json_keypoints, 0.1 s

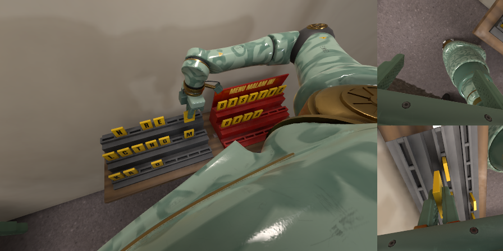R 366 -260 1025, 3 10 -99, -94 33 0, 8. L 312 328 1069, 0 0 -100, 0 -100 0, 110. Base. Head -38 56. Camera 94 -44 1457, 44 -34 -83, -61 -79 0
{"right": {"points": [361.6, -271.9, 1143.9, 378.8, -264.3, 1024.6, 352.4, -255.0, 1024.7]}, "left": {"points": [311.4, 328.6, 1189.4, 311.9, 263.5, 1069.5, 311.7, 393.5, 1069.3]}, "base": [0.0, 0.0, 0.000], "head": [-0.662, 0.976]}

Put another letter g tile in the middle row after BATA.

{"right": {"points": [339.5, -320.7, 1139.6, 352.3, -312.1, 1020.2, 333.4, -305.4, 1020.3]}, "left": {"points": [311.3, 328.5, 1189.5, 311.8, 263.5, 1069.5, 311.6, 393.5, 1069.5]}, "base": [0.2, -0.1, 0.000]}
